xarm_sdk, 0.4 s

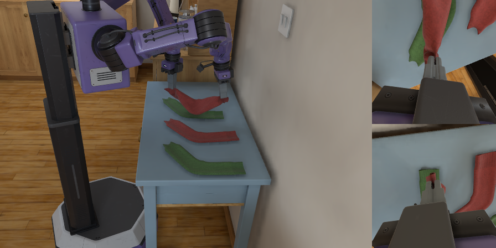R 531 -169 858, 15 -4 -99, -30 -95 -1, 4. L 364 -3 856, 0 1 -100, -89 -46 0, 2. Base. Camera -153 -1174 1440, 39 76 -52, 90 -43 4
right.set_servo_cartesian([530.8, -169.3, 858.4, -179.7, -8.9, -17.5])
right.set_gripper_position(38)
left.set_servo_cartesian([363.6, -3.2, 856.1, -179.7, 0.2, -62.7])
left.set_gripper_position(16)
base.move(0.0, 0.0, 0.0)

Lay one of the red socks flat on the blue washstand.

right.set_servo_cartesian([490.3, -267.4, 855.6, -180.3, -3.6, -17.0])
right.set_gripper_position(59)
left.set_servo_cartesian([320.8, -104.3, 855.5, -180.0, -0.1, -62.1])
left.set_gripper_position(0)
